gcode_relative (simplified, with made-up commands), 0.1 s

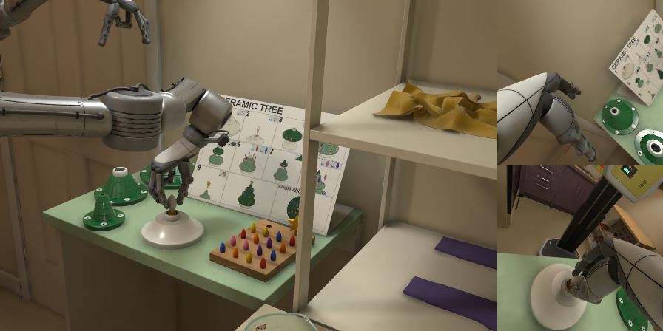R 638 -133 92, 0 -1 -100, -98 22 0, 16, tips 16 33 134, 26 65 136, 7 66 135, -11 43 71. L 697 239 409, 0 0 -100, -100 0 0, 104, tips 9 10 133, 26 -112 135, 6 -113 135, -11 -44 72. Base. Camera 86 -1229 655, 54 76 -36, 82 -57 2

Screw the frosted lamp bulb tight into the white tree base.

T1 G91 G1 X0.2 Y-0.1 Z-0.4 A-0.1 B-0.2 C-2.7 S0.1
